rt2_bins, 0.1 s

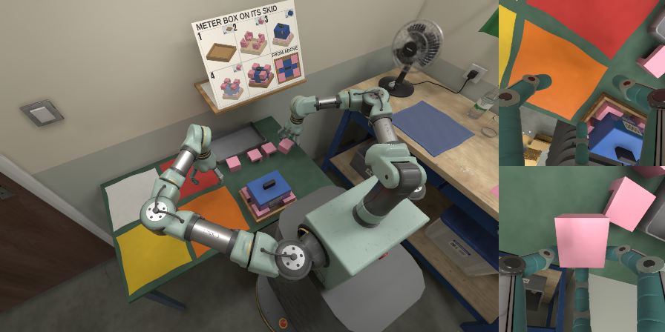R 562 -199 100, 11 0 -99, 99 -13 11, 38, tips 0 -39 147, 33 20 146, -3 2 145. L 508 265 179, 0 0 -100, 86 -51 0, 89, tips 0 53 146, 46 -26 147, -45 -26 147. Base. Camera -45 387 993, 51 -29 -81, -50 -87 0

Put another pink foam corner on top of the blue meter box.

0 122 130 131 128 129 139 214 128 128 128 128 128 128 128 128 128 128 128 128 128 128 128 94 128 128 128 128 128 128 128 128 128 128 128 128
